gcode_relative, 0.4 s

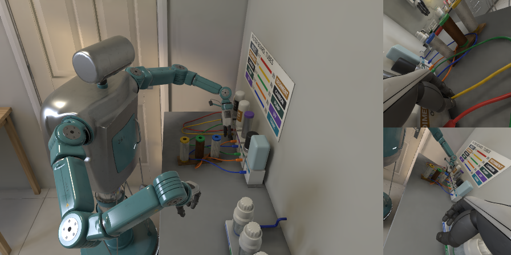R 484 -279 223, 0 0 -100, 29 96 0, 27, tips 15 26 125, 21 68 126, 4 68 126. L 517 395 40, 11 4 -99, -32 95 0, 1, tips 16 -37 125, 23 -50 126, 4 -57 126. Base. Camera 625 -810 928, -20 79 -58, 96 27 3

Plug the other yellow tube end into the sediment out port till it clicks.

T2 G91 G1 X12.8 Y5.3 Z4.9 A0.0 B0.0 C0.0 S0.0
T2 M100 (thumb) 1.1 -8.8 -5.2
T2 M100 (index) -0.8 5.5 -3.1
T2 M100 (middle) -0.1 3.4 -1.3
M100 (base) -0.4 -0.1 0.0
